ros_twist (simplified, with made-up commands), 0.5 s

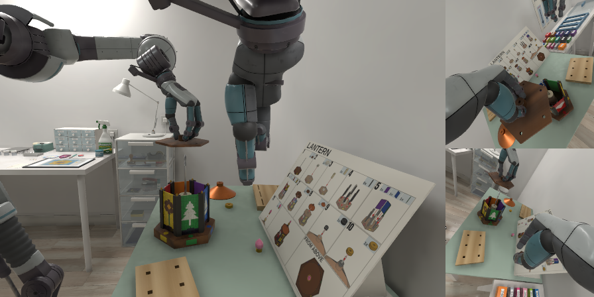R 718 -401 284, 0 0 -100, 26 97 0, 3, tips 22 41 153, 24 75 155, 9 54 93. L 587 28 276, 0 0 -100, -90 43 0, 17, tips 21 -38 153, 35 -75 155, 9 -75 154. Base. Camera 657 -726 371, 7 98 -18, 100 -7 2

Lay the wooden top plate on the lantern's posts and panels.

right_twist: {linear: {x: 0.000, y: 0.000, z: 0.000}, angular: {x: 0.00, y: 0.00, z: 0.00}}
right_gripper: {position: 0.004}
right_thumb: {thumb_x: 0.000, thumb_y: 0.000, thumb_z: 0.000}
right_index: {index_x: 0.000, index_y: 0.000, index_z: 0.000}
right_middle: {middle_x: 0.000, middle_y: 0.000, middle_z: 0.000}
left_twist: {linear: {x: 0.024, y: -0.174, z: -0.007}, angular: {x: 0.00, y: 0.00, z: -0.11}}
left_gripper: {position: 0.002}
left_thumb: {thumb_x: 0.000, thumb_y: 0.000, thumb_z: 0.000}
left_index: {index_x: 0.000, index_y: 0.000, index_z: 0.000}
left_middle: {middle_x: 0.000, middle_y: 0.000, middle_z: 0.000}
cmd_vel: {linear: {x: 0.000, y: 0.000}, angular: {z: 0.000}}
